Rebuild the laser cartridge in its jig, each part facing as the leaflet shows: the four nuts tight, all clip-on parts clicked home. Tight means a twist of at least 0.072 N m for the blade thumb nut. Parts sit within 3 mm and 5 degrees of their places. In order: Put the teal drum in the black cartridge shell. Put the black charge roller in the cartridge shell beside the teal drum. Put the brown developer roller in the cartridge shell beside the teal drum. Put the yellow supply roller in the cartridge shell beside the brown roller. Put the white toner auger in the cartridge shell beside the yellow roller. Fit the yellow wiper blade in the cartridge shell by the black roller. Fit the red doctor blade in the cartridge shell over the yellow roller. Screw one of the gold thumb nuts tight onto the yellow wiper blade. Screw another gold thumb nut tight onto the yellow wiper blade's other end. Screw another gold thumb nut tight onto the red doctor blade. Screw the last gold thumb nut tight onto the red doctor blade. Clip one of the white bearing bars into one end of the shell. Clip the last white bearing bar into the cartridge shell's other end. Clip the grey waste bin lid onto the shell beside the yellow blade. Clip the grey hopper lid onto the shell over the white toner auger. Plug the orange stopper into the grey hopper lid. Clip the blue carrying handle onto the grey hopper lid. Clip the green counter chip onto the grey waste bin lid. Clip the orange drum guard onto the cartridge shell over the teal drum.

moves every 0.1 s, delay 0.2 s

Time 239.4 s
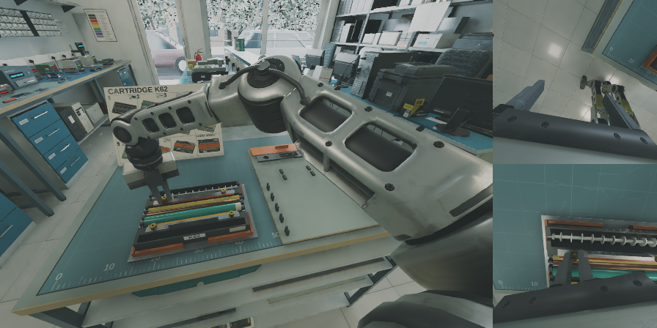C536 R437594332501600500596499529013e503518315 L374556253500600500591500542110e379505181 E475537

R500501501500554500500
R500501501500553500500e500503501
R500501501500553500500
R500501501500554500500
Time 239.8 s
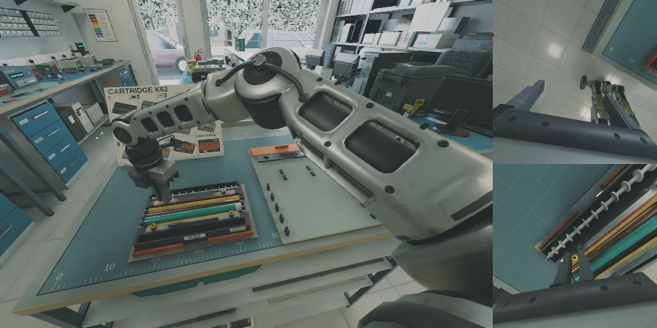C536 R437595332500600500587500451013e503518314 L374556253500600500591500542110e379505181 E475537

R500501501501554500500
R500501501501550500500
R500501501500531500500
hold
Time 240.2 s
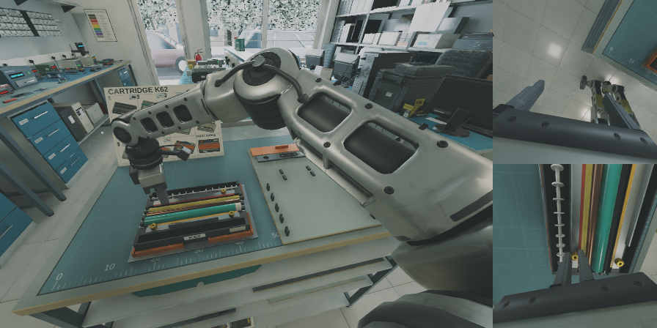C536 R437595332500600500525500403013e502517314 L375556253500600500591500542110e379505181 E475537

hold
R500501501501500500500
hold
hold
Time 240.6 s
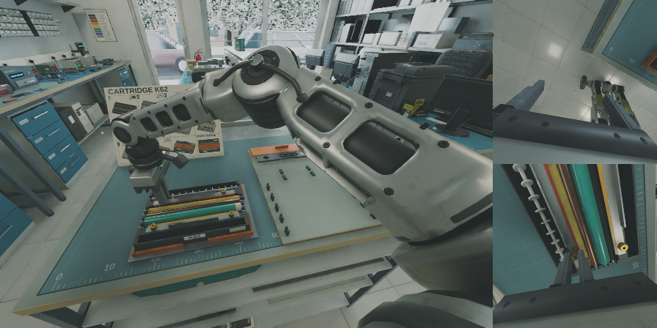C536 R437595332500600500508500400013e502517313 L375556253500600500591500542110e379505181 E475537

R500500501
R500499501
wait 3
R500500501
hold
R500501501
hold
hold
R500501501500500500510
R500501501500500500507
hold
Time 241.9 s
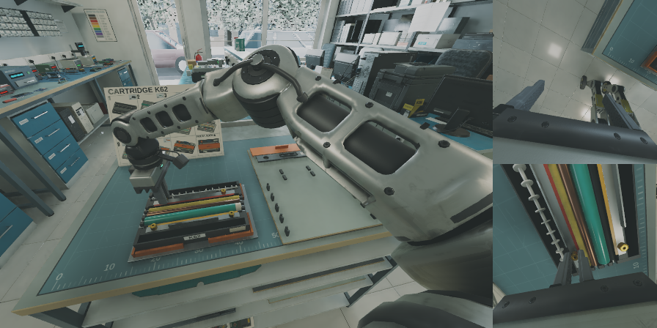C536 R437595333500600500508500400013e502517313 L374556253500600500591500542110e379505181 E475537

R500500499
R500500499500487500500e500498499
R500500500500466500500
R500500500500451500500
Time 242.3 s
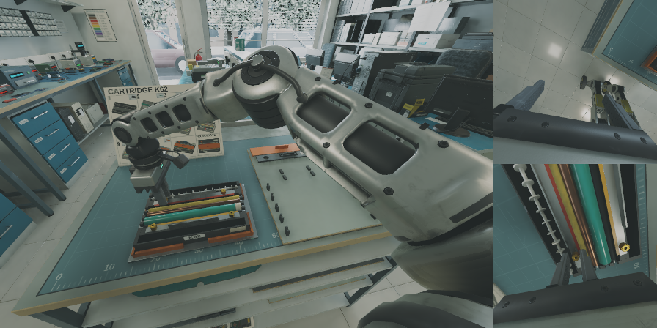C536 R437595333500600500510500400020e502516313 L375556253500600500591500542110e379505181 E475537

R500500500500446500500e503506504
R500500500500445500500
R500500500500445500500
R500500500500445499500e502505502
